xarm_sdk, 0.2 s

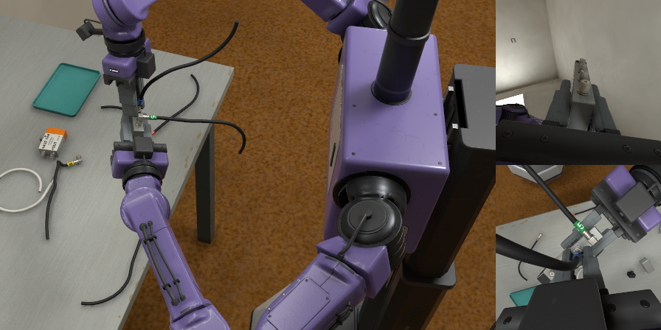R 503 3 1153, -4 16 -99, 22 97 14, 16. L 506 3 1109, 31 -95 0, 92 30 26, 24. Camera 231 833 2049, 4 -63 -78, -99 -11 4
right.set_servo_cartesian([503.3, 2.6, 1153.2, 171.8, -4.3, 167.8])
right.set_gripper_position(141)
left.set_servo_cartesian([505.9, 2.9, 1109.0, 89.2, 74.9, 17.3])
left.set_gripper_position(217)

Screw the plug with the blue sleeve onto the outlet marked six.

right.set_servo_cartesian([502.3, 2.1, 1153.0, 169.6, -5.6, 158.5])
right.set_gripper_position(0)
left.set_servo_cartesian([505.9, 3.5, 1109.4, 88.8, 75.0, 16.9])
left.set_gripper_position(4)
